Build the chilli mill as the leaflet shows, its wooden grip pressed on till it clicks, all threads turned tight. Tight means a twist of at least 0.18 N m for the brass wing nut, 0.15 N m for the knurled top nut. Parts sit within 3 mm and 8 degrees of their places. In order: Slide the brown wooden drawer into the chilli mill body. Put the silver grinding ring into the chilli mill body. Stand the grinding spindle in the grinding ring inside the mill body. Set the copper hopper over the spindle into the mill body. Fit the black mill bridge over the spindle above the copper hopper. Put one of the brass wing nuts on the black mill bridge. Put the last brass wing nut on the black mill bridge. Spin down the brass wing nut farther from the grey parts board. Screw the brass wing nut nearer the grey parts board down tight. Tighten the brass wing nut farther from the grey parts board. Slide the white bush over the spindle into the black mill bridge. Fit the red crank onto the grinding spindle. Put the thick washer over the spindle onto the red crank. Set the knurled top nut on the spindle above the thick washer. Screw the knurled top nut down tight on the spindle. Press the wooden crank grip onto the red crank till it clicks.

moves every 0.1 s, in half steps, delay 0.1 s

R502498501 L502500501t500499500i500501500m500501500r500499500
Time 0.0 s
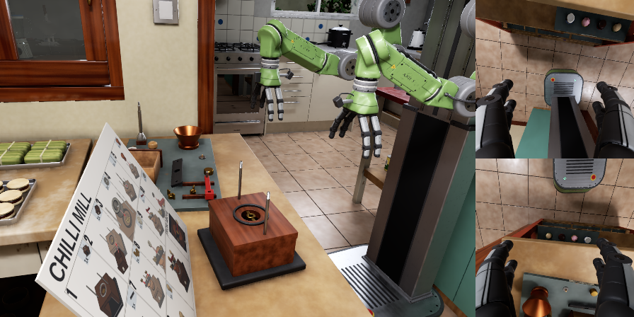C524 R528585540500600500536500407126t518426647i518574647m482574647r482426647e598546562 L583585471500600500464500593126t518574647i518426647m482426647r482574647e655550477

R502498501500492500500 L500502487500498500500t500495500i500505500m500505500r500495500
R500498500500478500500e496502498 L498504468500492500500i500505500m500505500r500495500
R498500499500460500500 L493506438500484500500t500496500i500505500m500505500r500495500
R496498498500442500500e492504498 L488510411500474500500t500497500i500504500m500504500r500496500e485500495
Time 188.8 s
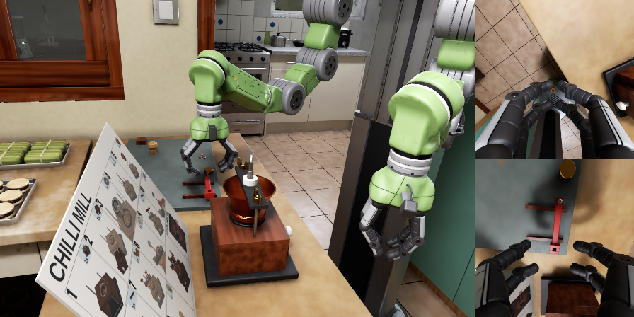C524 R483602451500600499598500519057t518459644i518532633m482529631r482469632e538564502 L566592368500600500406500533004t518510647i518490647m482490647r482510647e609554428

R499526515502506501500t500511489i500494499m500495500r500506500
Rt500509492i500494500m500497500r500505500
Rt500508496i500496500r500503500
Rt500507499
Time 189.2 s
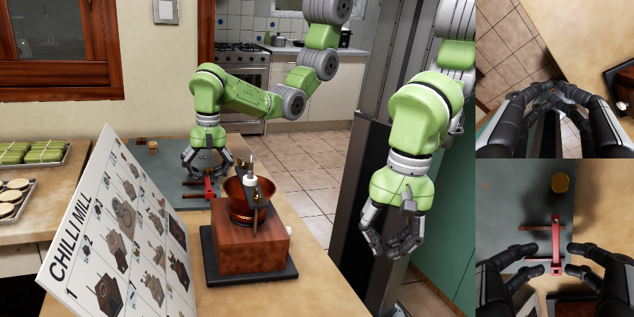C524 R483607454500600499599500514037t518471632i518524631m482522631r482477631e538566503 L566592368500600500406500533004t518510647i518490647m482490647r482510647e609555428

Rt500503499i500498499m500498499r500502499
Rt500505498i500493497m500492497r500508497
Rt500501500i500499500m500499500r500501500
Rt500503499i500495498m500496498r500505498
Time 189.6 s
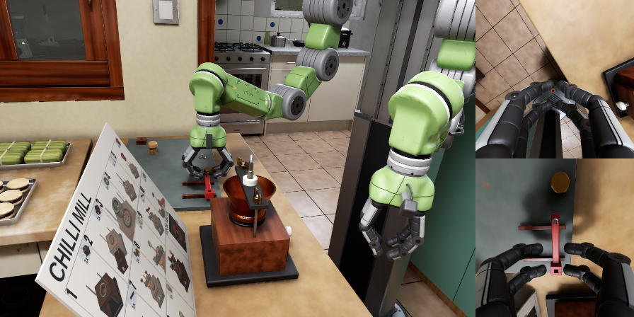C524 R483607454500600500599500515026t518477630i518520630m482519630r482481630e538566503 L566592368500600500406500534004t518510647i518490647m482490647r482510647e609555428

Rt500501501i500503501m500504501r500496501
Ri500503501
hold
hold
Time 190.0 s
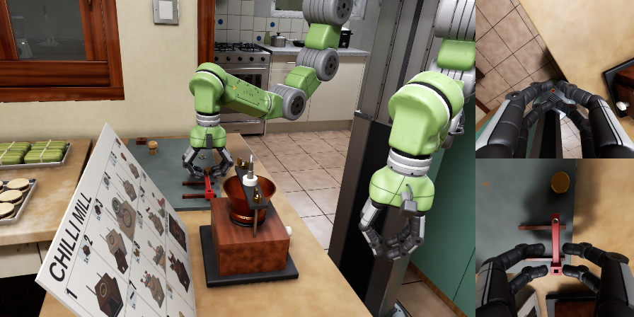C524 R483607454500600500599500515024t518479630i518520630m482520630r482480630e538566503 L566592368500600500406500534004t518510647i518490647m482490647r482510647e609555428

R502520505e499520502
R505542507
R505550507
R502538501500502500500
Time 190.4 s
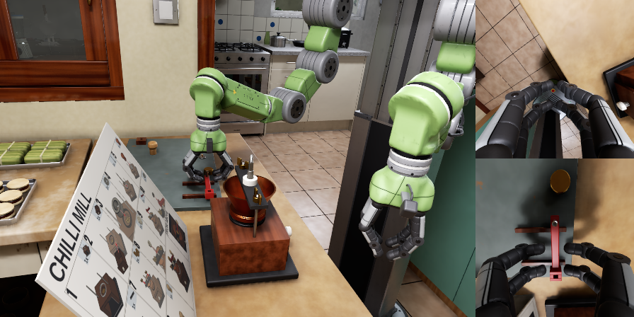C524 R483612454500600500599500515025t518479631i518521630m482521630r482479630e540571504 L566592368500600500406500534004t518510647i518490647m482490647r482510647e609555428

R502524501
hold
hold
R501498503
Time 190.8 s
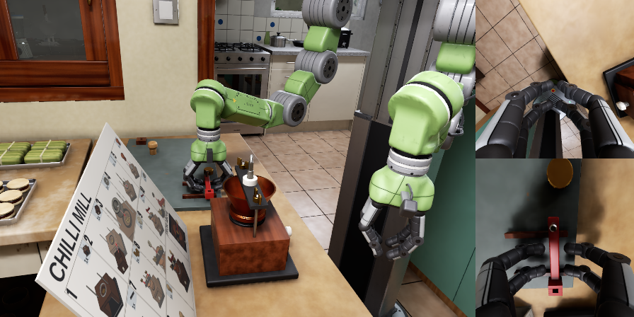C524 R483617454500600500599500514025t518479631i518521630m482521630r482479630e540571504 L566592368500600500406500534004t518510647i518490647m482490647r482510647e609555428

Rt500504500i500497500m500498500r500502500
R501498503500498500500t500506500i500495500m500496500r500505500
R501498503500496500500m500496500
R501500503500498500500t500503500i500495500m500496500r500505500
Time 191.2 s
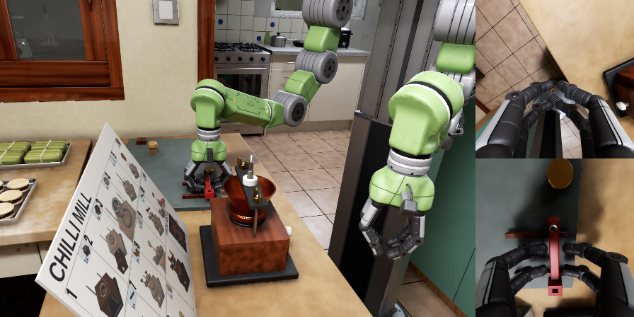C524 R483616454500600500599500515016t518485631i518517630m482518630r482483630e540571504 L566592368500600500406500534004t518510647i518490647m482490647r482510647e609555428

Rt500502500i500495500m500496500r500505500
Rt500502500i500495500m500496500r500505500
R502498501t500500499i500500501m500496500r500502500
Rt500498500i500501500m500498501r500499500
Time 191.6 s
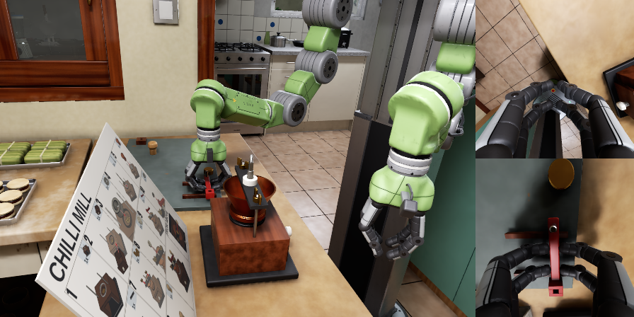C524 R483616455500600500599500515012t518486631i518514631m482514631r482486631e540571504 L566592368500600500406500534004t518510647i518490647m482490647r482510647e609555428

Rt500503498i500494497m500496498r500505497
R501498503500502500500t500507496i500488493m500490494r500511494
Rt500509494i500485491m500487491r500515491
Rt500508495i500487492m500487492r500514492
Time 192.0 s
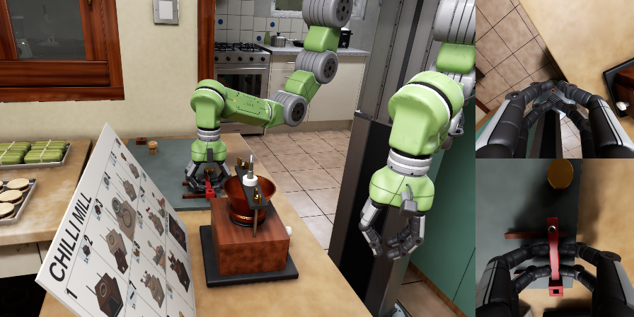C524 R483617455500600500599500514009t518487630i518512630m482513630r482487630e540571504 L566592368500600500406500534004t518510647i518490647m482490647r482510647e609555428

R502498501t500508496i500487493
R502496501m500488493
R503480499
R503458495
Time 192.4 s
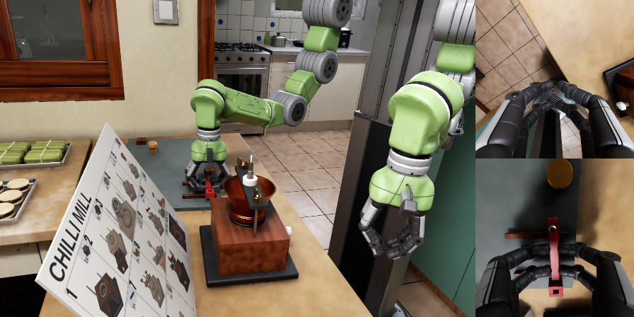C524 R484615454500600500599500514009t518487630i518512630m482513630r482487630e540571504 L566592368500600500406500534004t518510647i518490647m482490647r482510647e609555428

R510432476
R518416455500498500500
R523404440
R526398435500498500500
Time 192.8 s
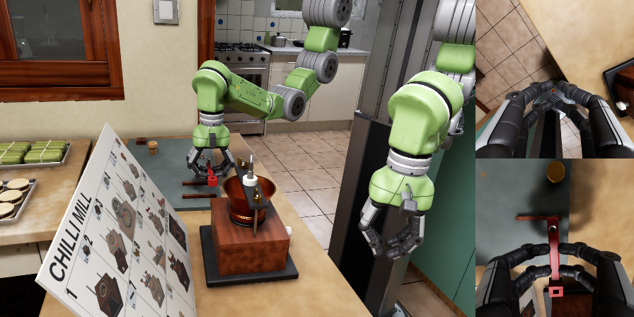C524 R486600446500600500599500515009t518487630i518512630m482513630r482487630e537563498 L566592368500600500406500533004t518510647i518490647m482490647r482510647e609555428

R528396434
R528396434498498499500
R529398432498496499500
R531400428
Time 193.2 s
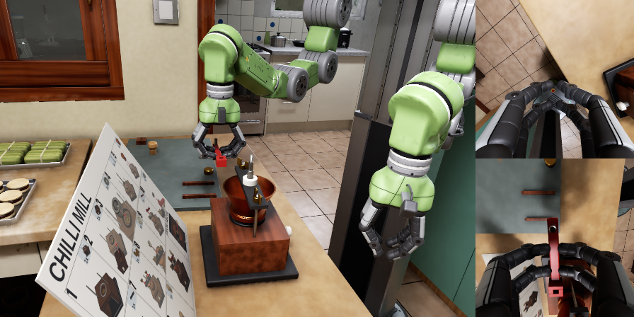C524 R491581434500600500599500516009t518487630i518512630m482513630r482487630e536549491 L566592368500600500406500534004t518510647i518490647m482490647r482510647e609555428

R532408422500498500500
R536416415500498500500
R535426417
R532436427497498501500
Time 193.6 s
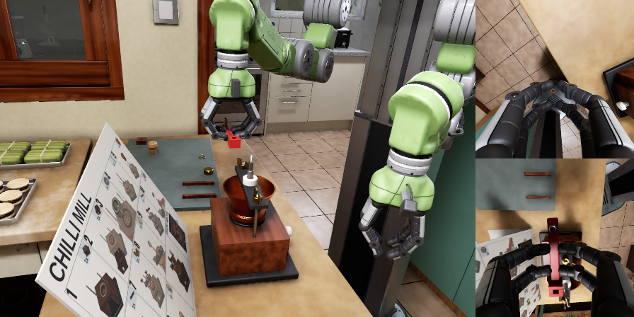C524 R498563417500600501598500518009t518487630i518512630m482513630r482487630e536530480 L566592368500600500406500534004t518510647i518490647m482490647r482510647e609555428

R522458446497498501500
R514482467
R509496487
Re503468504
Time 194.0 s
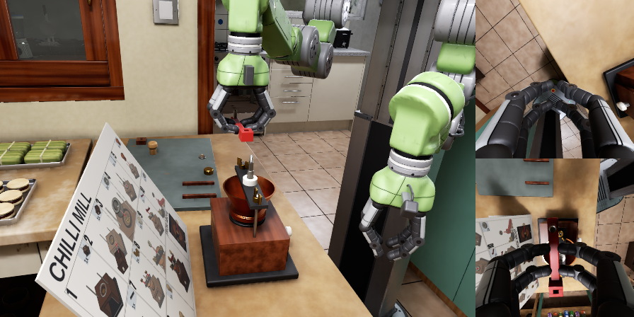C524 R502557406500600500598500519009t518487630i518512630m482513630r482487630e536522470 L567592368500600500406500534004t518510647i518490647m482490647r482510647e609555428

R500500504
hold
R503502504
R509514504
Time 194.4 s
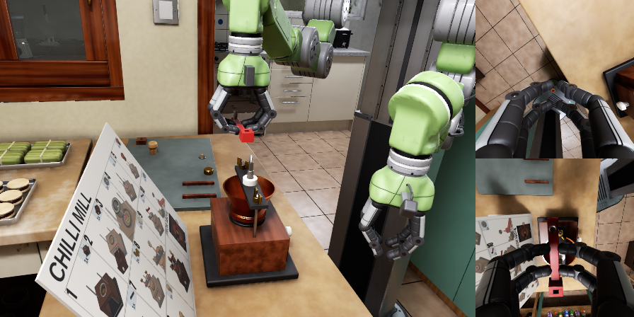C524 R502557406500600500598500519009t518487630i518512630m482513630r482487630e536522470 L566592368500600500406500534004t518510647i518490647m482490647r482510647e609555428

R515528505500504500500e506522505
R517532506e510520507
R515524505498504499500e508516506
R509518504e504514504
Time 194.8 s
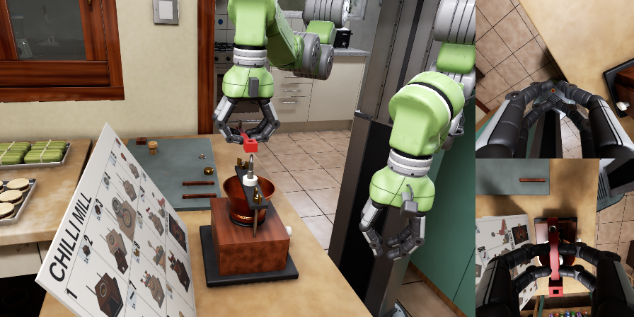C524 R505563406500600500599500517009t518487630i518512630m482513630r482487630e538526471 L567592368500600500406500533004t518510647i518490647m482490647r482510647e609555428

R503514504e502510501
R501516503e500508500
R501514503e500506500
R502508505
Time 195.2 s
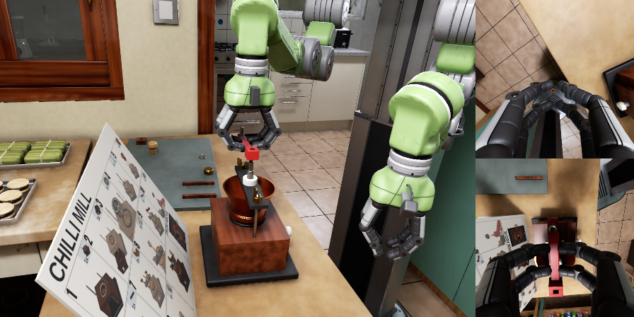C524 R505566406500600500599500516009t518487630i518512630m482513630r482487630e538528472 L566592368500600500406500534004t518510647i518490647m482490647r482510647e609555428

R500502504
hold
hold
hold
R503498504502500501500
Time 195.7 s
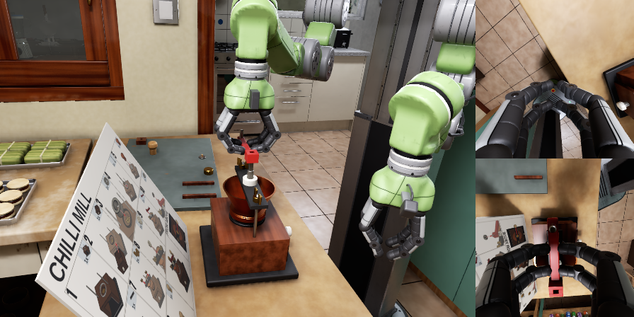C524 R505567406500600499599500516009t518487630i518512630m482513630r482487630e538529472 L566592368500600500406500534004t518510647i518490647m482490647r482510647e609555428

R503500504
R503504504e498496499
R501506503e501498503
R501508503e499502502
